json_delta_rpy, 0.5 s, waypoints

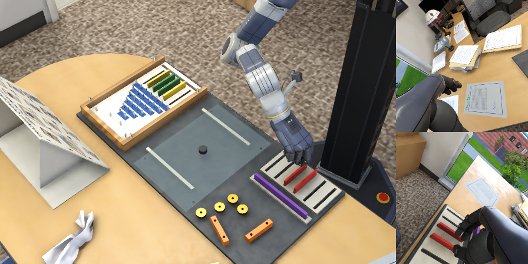R 365 -16 102, 0 2 -100, 20 98 2, 13, tips 14 33 124, 23 61 125, 6 61 125, -10 40 66, -21 39 59. L 371 335 413, 0 0 -100, -100 0 0, 96, tips 15 12 123, 21 -106 124, 4 -106 125, -13 -107 122, -28 -104 102. Base. Camera 1179 297 1189, -52 -40 -76, -58 82 -4

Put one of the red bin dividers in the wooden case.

{"right": {"position": {"x": 8.3, "y": 41.7, "z": -16.5}, "rotation": {"roll": 0.8, "pitch": -0.5, "yaw": -0.4}, "thumb": {"thumb_x": 0.1, "thumb_y": 0.6, "thumb_z": 0.5}, "ring": {"ring_x": 0.0, "ring_y": 0.0, "ring_z": 0.1}, "little": {"little_x": 0.3, "little_y": 0.0, "little_z": 0.0}}, "left": {"position": {"x": -0.1, "y": -0.1, "z": 0.2}, "rotation": {"roll": -0.1, "pitch": 0.0, "yaw": 0.0}}, "base": {"forward": -0.2, "left": 0.0, "turn_left": 0.0}}
